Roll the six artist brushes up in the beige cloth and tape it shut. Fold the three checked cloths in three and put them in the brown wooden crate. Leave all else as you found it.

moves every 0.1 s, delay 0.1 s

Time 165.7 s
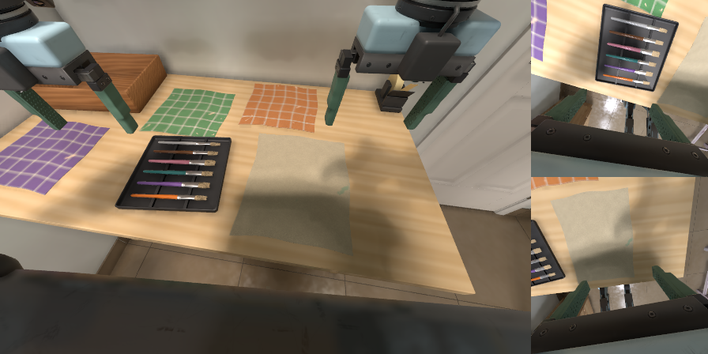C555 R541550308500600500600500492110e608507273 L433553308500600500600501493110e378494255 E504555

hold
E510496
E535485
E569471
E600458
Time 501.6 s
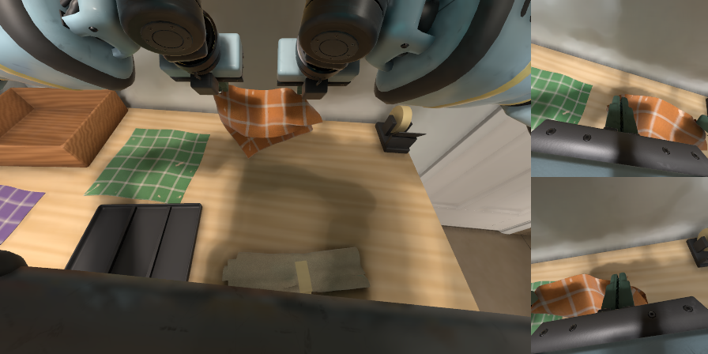C555 R520555339503574567600499497002e592532288 L479553340503575567600500497002e402526296 E505555

R499494474498500500500 L499494475498500500500
R499492475e503487497 L499492475e499497499
R499494474e503480495 L499493474498500501500e500494499
R499493474499500500500e504476494 L499493474e500488497
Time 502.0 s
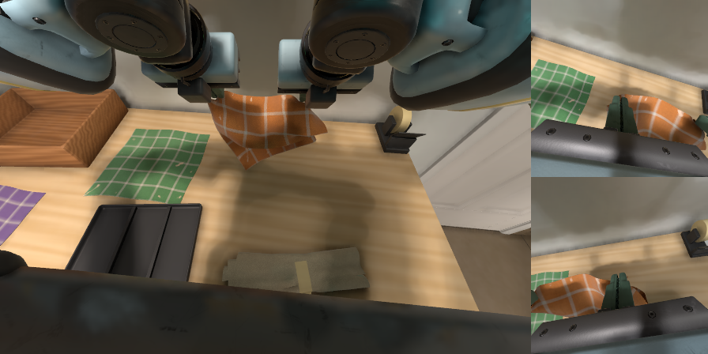C555 R520552328503575566600500497002e593526287 L479550328502576565600500497002e402524295 E505555

R500493475498500500500e503477493 L500492474499500500500e499482495
R500497478497500500500e502485495 L500497477498500500500e497484495
R499501481497500500500e501487496 L500501481497500500500e499489496
R499503483e500485495 L500503484497500500500
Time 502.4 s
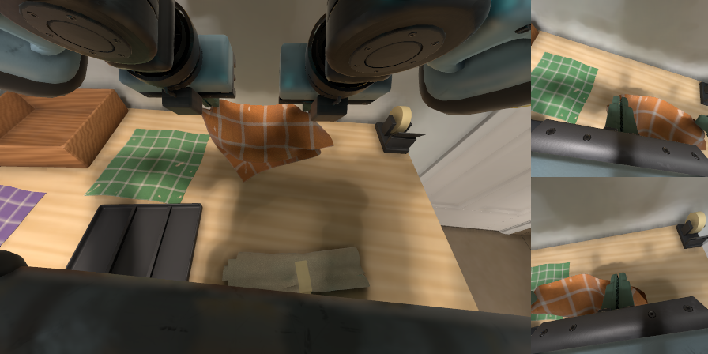C555 R519550318502577563600500497002e594519285 L478548319502577563600500497002e401518294 E505555

R500503485498500500500e501489496 L499503485498501500500
R500501490 L500501490
L500501496499500500500
hold
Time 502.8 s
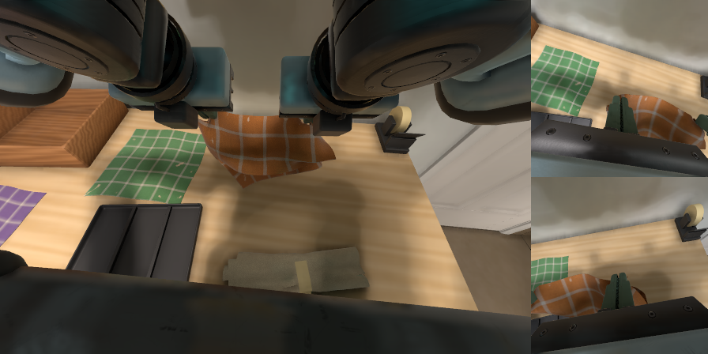C555 R519551314502579562600500497002e594516284 L478549314503579562600500496002e401517293 E505555

hold
R500500500
hold
hold
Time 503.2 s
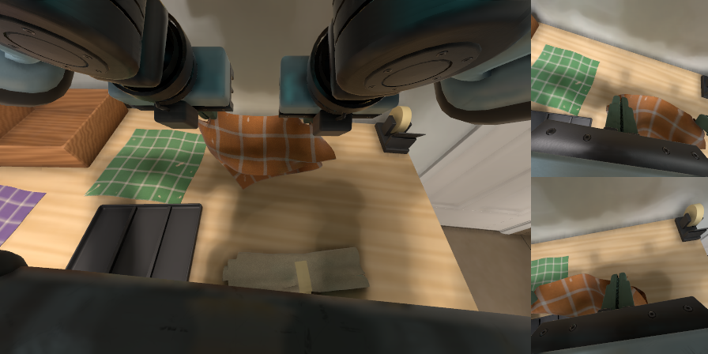C555 R519551314502579562600500497002e594516284 L478549314502579561600500496002e401517293 E505555

hold
hold
hold
hold
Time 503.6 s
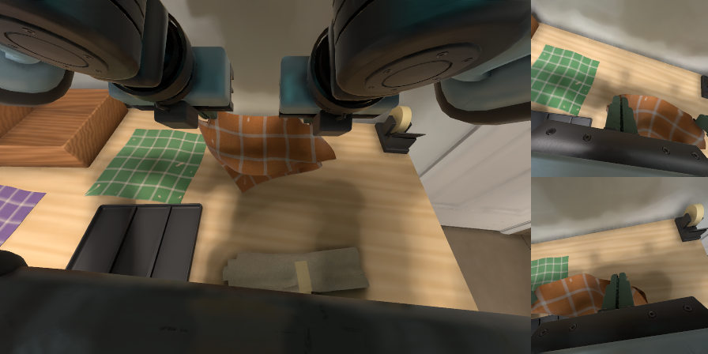C555 R519551314502579562600500497002e594516284 L478549314502579561600500496002e401517293 E505555

hold
hold
hold
hold
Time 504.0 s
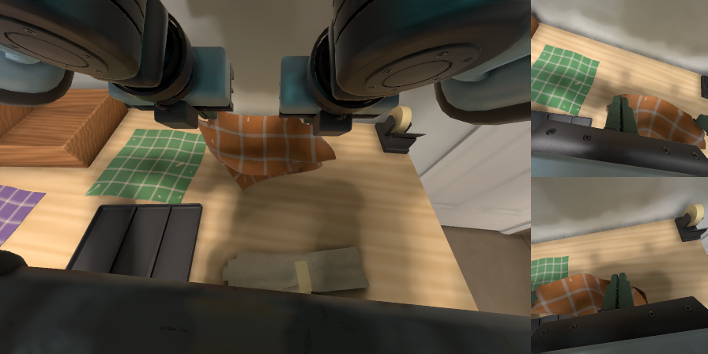C555 R519551314502579562600500497002e594516284 L478549314502579561600500496002e401517293 E505555

hold
hold
R500509503499500500500 L500509503499500500500
R500518507498500500500 L500518507498500500500
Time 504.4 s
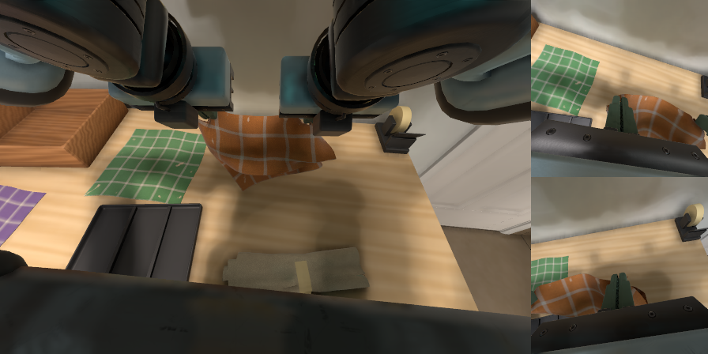C555 R519552314502579561600500497002e594517284 L478551315502579561600500496002e401518294 E505555

R500522509497500500500 L500522509497500501500
R500521509497500500500 L500521508
R500521508497500501500 L500522507498500500500
R500521508498500501500 L500521508498500500500
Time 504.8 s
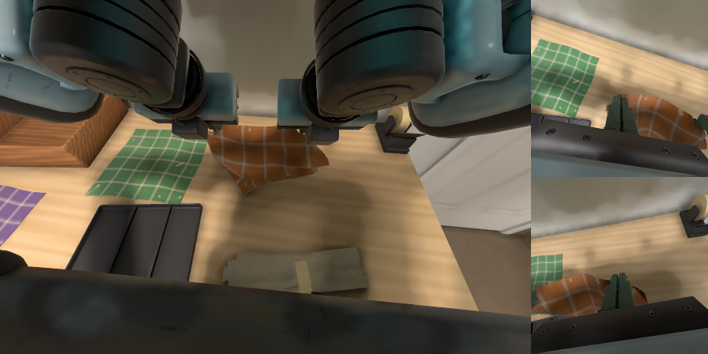C555 R519562318502582558600500497002e595523285 L478560318502581558600500497002e401524295 E505555

R501520512497500500500 L500520513497500500500
R501520516496500500500 L500520517496500500500
R500519519495500500500 L500519518495500500500
R500519519495500500500e498508503 L500519518495500500500
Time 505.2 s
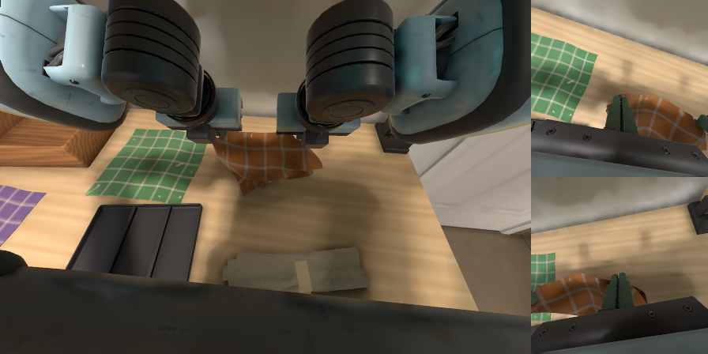C555 R520570324502585553600500496002e595529287 L478569325502585553600500497002e400530296 E505555

R500518518496500500500 L501519519496501500500e501507502
R501518518496500500500 L501519519496501500500
R501518519495500501500 L501518518496500500500
R501518519495500501500 L500518518495500500500
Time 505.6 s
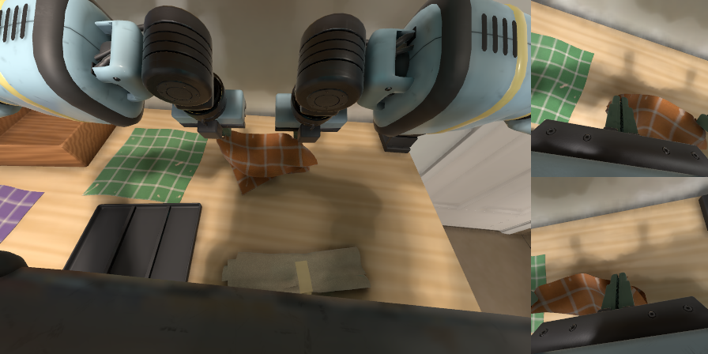C555 R520577332502588547600500496002e593532288 L479576333502588547600500496002e401532297 E505555

R501520520495500500500 L500519520494500500500
R500520521494500500500e491509504 L500521521493500500500
R500520521493500500500e489506504 L501521522493500500500
R500520521493500501500e487509505 L501520522493500501500
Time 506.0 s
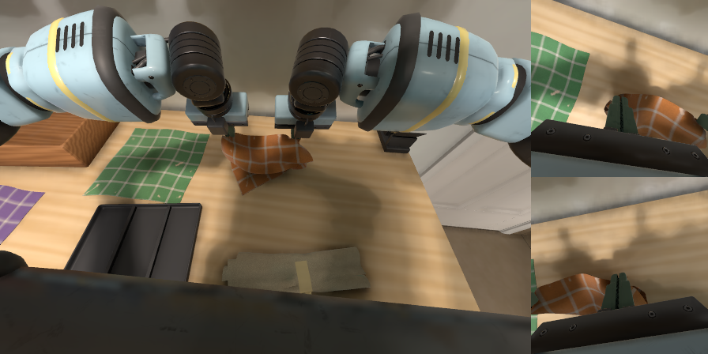C555 R520587341502592538600500496002e590537290 L479585342502592538600500496002e404538299 E505555

R501520522492500501500 L501520521493500501500
R501520522492500500500 L500521521493500500500
R500519522493500500500 L500520522493500500500
R500520521493500500500 L500520521493500500500
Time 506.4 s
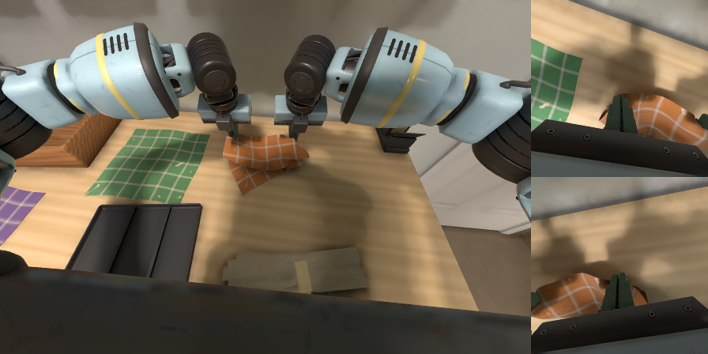C555 R521596351501596527600500496002e583542292 L479594352501596527600500497002e410542301 E505555

R501516519493500501500 L501516518493500500500
R501513516493500500500 L501513516493500500500
R500510515493500500500 L501511515493500500500
R500511516493500500500 L500512515493500501500
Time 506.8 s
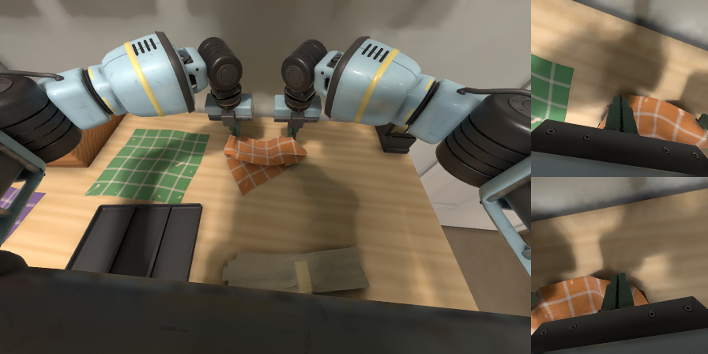C555 R521602358501599516600500496002e573546294 L480600359501599516600500496002e418546303 E505555

R500511516493500500500 L500512516492500501500
R501511515493500500500 L500511515493500500500
R500509510494500500500 L500509510494500500500
R500507506495500500500 L500507505495500500500
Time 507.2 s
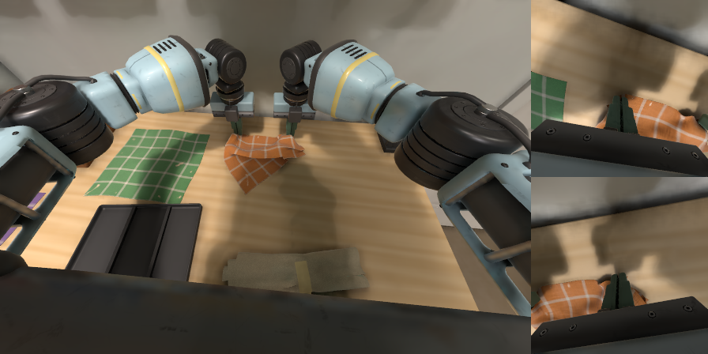C555 R521607364500600506600500497002e559548294 L480605365500600505600500497002e428548304 E505555

R500505505496500500500 L500506503496500500500
R501505503496500500500 L500505503496500501500
L500503502
R500501500499500500500
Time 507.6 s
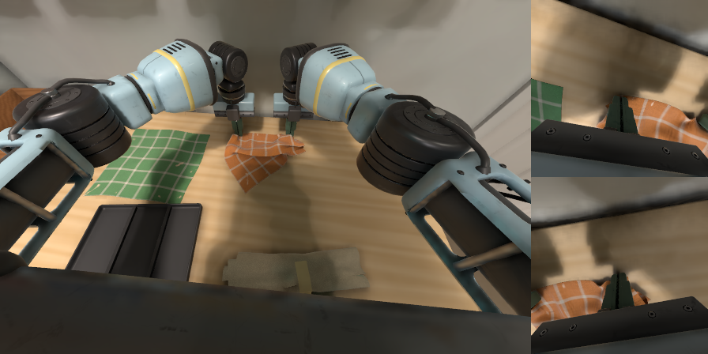C555 R521609365500600500600500497002e546548292 L480607366500600500600500496002e433549305 E505555

R501500500
hold
hold
R502500500500501500510
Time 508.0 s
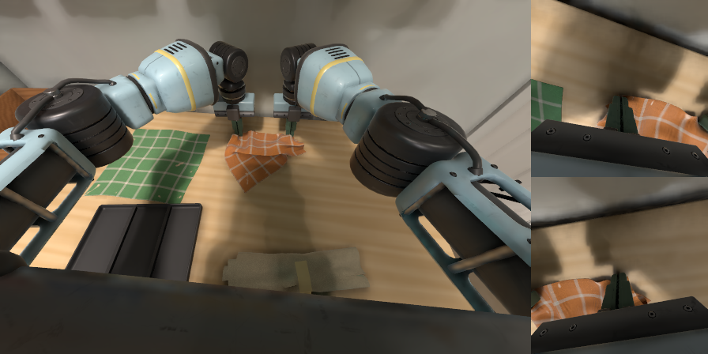C555 R521609365500600500600500497002e545548292 L480607366499600500600501497002e433549305 E505555

R503501500500501500512
R504501500
R504501500500500500507
R504500500
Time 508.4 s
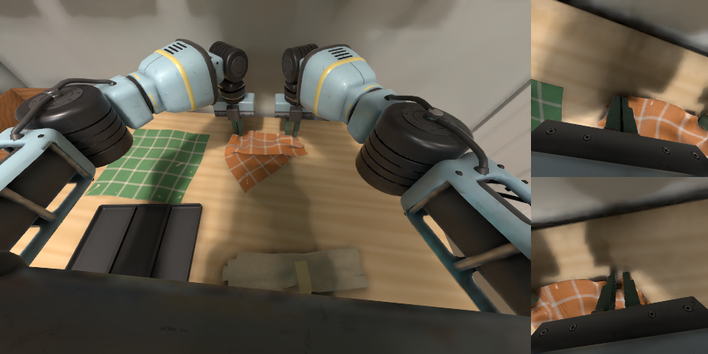C555 R523609365500600500600500496021e548548293 L480607366499600500600501497002e433549305 E505555

R504500500500500500507
R504500500
R504500500501500500500
R503496501502500500500
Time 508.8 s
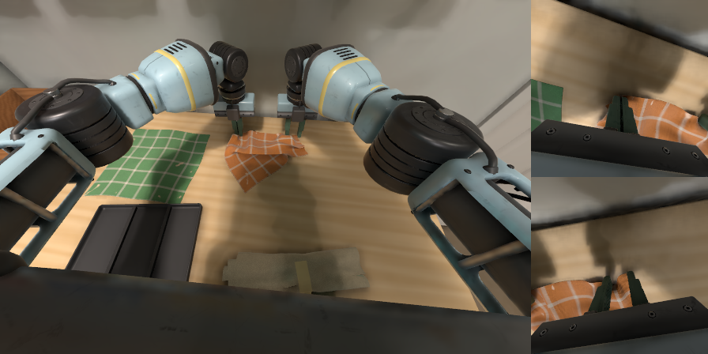C555 R524609365500600500600500496028e552549293 L480607366500600500600500497002e433549305 E505555

R502491501504500500504
R502488502505500500500
R502488501505500500500
R501487497503500500500e518491501
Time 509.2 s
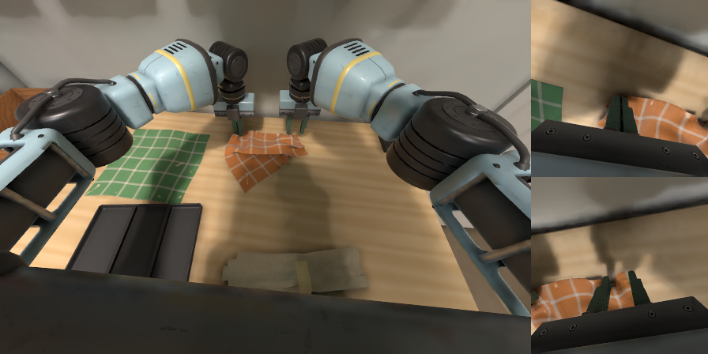C555 R525604366500600507600500496032e561547294 L480607366499600500600501497002e433549305 E505555

R500485494502500500500
R500484493502500500500
R500485493502500500503
R500491495
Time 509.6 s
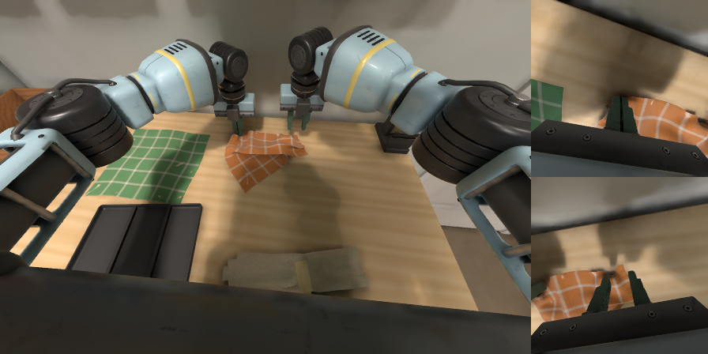C555 R525598363500599510600500496035e569543294 L480607366500600500600500497002e433549305 E505555

R500496498
R500500500500500500500
hold
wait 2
R503501498501493501500
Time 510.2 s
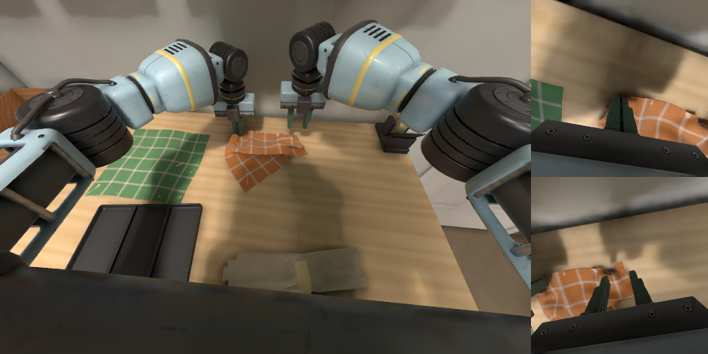C555 R525597363500599511600500496035e569543294 L480607366499600500600501497002e433549305 E505555

R506501496502485502500
R509501495502482502500
R508501494502483502500
R507502494503483503500
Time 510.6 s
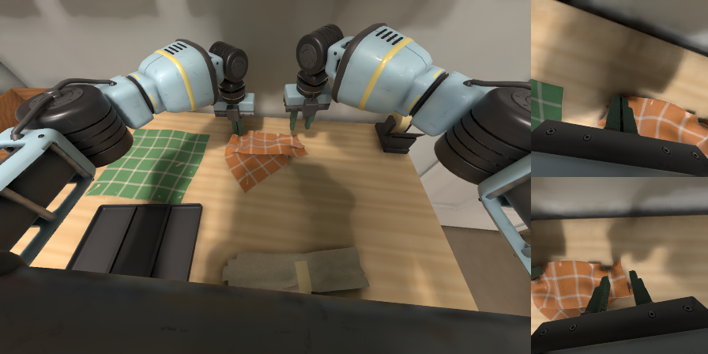C555 R528597361496599513599502517035e578544293 L480607366499600500600501497002e433549305 E505555

R507502494503482503500e522502495
R508502494502482503500e520501495
R508501494502483502500
R508502494502483502500
